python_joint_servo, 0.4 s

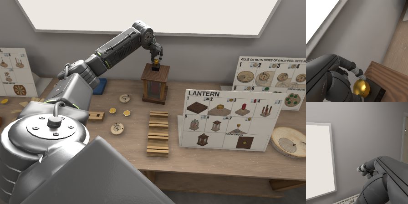R joints 113 59 -56 98 -91 71 -113, 508 -216 745, 37 69 -62, 92 -19 33, 81, tips 13 -10 103, 18 89 104, 3 89 105, -11 90 102, -24 88 86. L joints 51 55 -37 76 54 -67 14, 619 432 267, -2 3 -100, -100 -8 2, 10, tips 3 -23 105, 25 -52 106, 5 -38 58, -8 -35 52, -18 -33 47. Torso joints 941. Base. Head 39 51. Camera 113 48 706, 49 40 -78, 62 -78 0
right.servo_j([1.967, 1.029, -0.976, 1.704, -1.586, 1.236, -1.971])
right.gripper.move(0.081)
right.move_thumb(0.013, -0.010, 0.103)
right.move_index(0.018, 0.089, 0.104)
right.move_middle(0.003, 0.089, 0.105)
right.move_ring(-0.011, 0.090, 0.102)
right.move_little(-0.024, 0.088, 0.086)
left.servo_j([0.890, 0.952, -0.652, 1.330, 0.949, -1.174, 0.238])
left.gripper.move(0.010)
left.move_thumb(0.003, -0.023, 0.105)
left.move_index(0.025, -0.052, 0.106)
left.move_middle(0.005, -0.038, 0.058)
left.move_ring(-0.008, -0.035, 0.052)
left.move_little(-0.018, -0.033, 0.047)
torso.move(0.941)
base.move(0.000, 0.000, 0.000)
head.move(0.675, 0.886)

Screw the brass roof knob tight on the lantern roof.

left.servo_j([0.890, 0.952, -0.652, 1.328, 0.949, -1.173, 0.237])
left.gripper.move(0.012)
left.move_thumb(-0.001, -0.021, 0.105)
left.move_index(0.028, -0.055, 0.106)
left.move_middle(0.005, -0.038, 0.059)
left.move_little(-0.017, -0.033, 0.046)
head.move(0.676, 0.886)
